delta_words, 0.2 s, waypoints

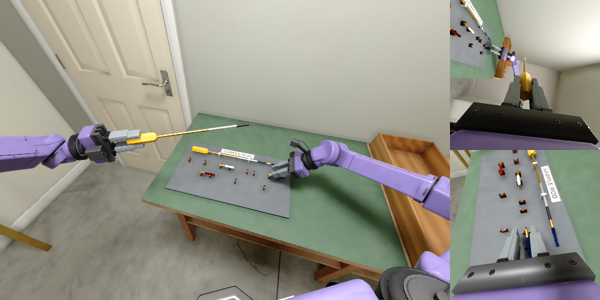R 201 579 425, -68 71 18, 26 0 97, 24. L -240 342 361, 98 0 21, -1 -100 7, 22. Base. Head -12 47. Camera 639, 0 73 68, 100 0 0

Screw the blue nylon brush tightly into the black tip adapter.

R right 1 down 17 away 1 L right 0 tipaway 0 close 22 B500500500
